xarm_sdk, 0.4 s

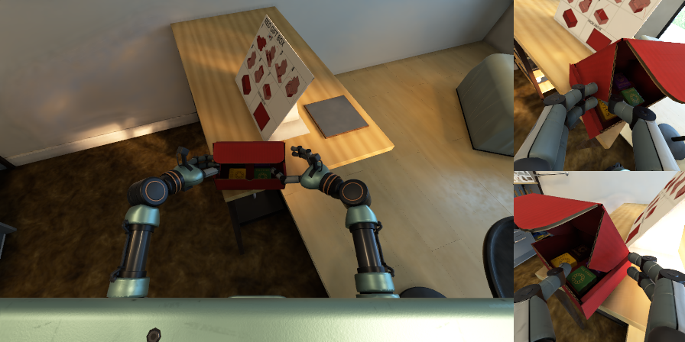R 544 -89 930, 68 66 -32, 71 -71 3, 82, tips 0 -50 145, 12 49 147, -12 49 147. L 540 133 931, 71 -52 -48, -46 -86 24, 2, tips 0 9 145, 12 -10 147, -12 -10 147. Base. Head 0 57. Camera 122 0 1532, 54 0 -84, 0 -100 0
right.set_servo_cartesian([543.9, -88.6, 929.9, 174.1, -71.5, 50.7])
right.set_gripper_position(554)
right.move_thumb(0.0, -50.3, 145.3)
right.move_index(11.5, 49.0, 146.9)
right.move_middle(-11.5, 48.9, 146.9)
left.set_servo_cartesian([539.8, 132.8, 930.7, 153.3, -57.7, -5.1])
left.set_gripper_position(15)
left.move_thumb(0.0, 9.3, 145.1)
left.move_index(11.5, -10.3, 147.1)
left.move_middle(-11.5, -9.7, 146.6)
base.move(0.0, 0.0, 0.0)
head.move(0.0, 57.2)

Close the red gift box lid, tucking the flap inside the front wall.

right.set_servo_cartesian([525.1, -94.5, 929.9, 174.1, -71.5, 50.7])
right.set_gripper_position(556)
right.move_thumb(0.0, -50.5, 145.2)
right.move_index(11.5, 49.2, 147.1)
right.move_middle(-11.5, 49.3, 146.8)
left.set_servo_cartesian([539.9, 132.8, 929.9, 153.2, -57.6, -5.3])
left.set_gripper_position(0)
left.move_thumb(0.0, 1.7, 141.8)
left.move_index(11.5, 0.4, 142.7)
left.move_middle(-11.5, -6.7, 145.6)
base.move(0.1, 0.0, 0.0)
head.move(-0.1, 57.2)
